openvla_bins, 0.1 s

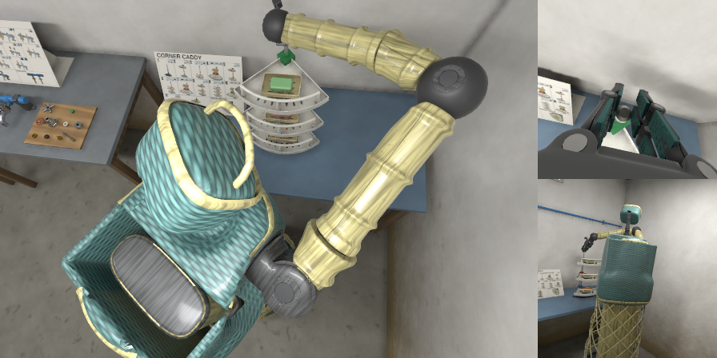R 61 -519 1016, 16 -41 90, 99 11 -12, 24. Base. Camera 1297, -6 -35 -94

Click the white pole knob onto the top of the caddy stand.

128 128 130 128 128 128 0 128 128 128
